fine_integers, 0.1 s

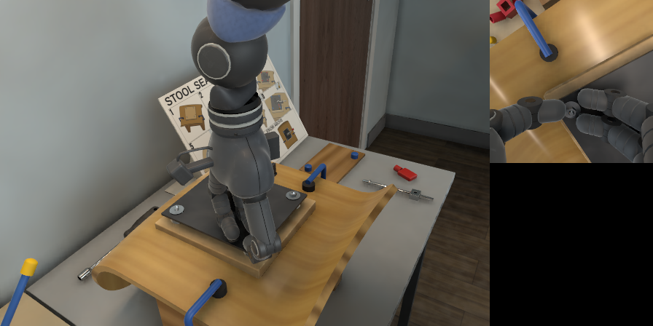R 500 -515 230, -1 -1 -100, 10 -99 1, 11, tips 0 -17 158, 15 16 160, -15 17 161. Base. Camera 601 -107 625, -21 -81 -54, -95 29 -7
50009,-51511,23011,31313,1605,-128,1091,0,-1722,15844,1517,1579,15983,-1517,1661,16053,0,0,0

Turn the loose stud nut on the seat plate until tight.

50012,-51521,23002,31314,1586,-122,61,0,-1222,15844,1517,1079,15983,-1517,1061,15953,-4,0,1
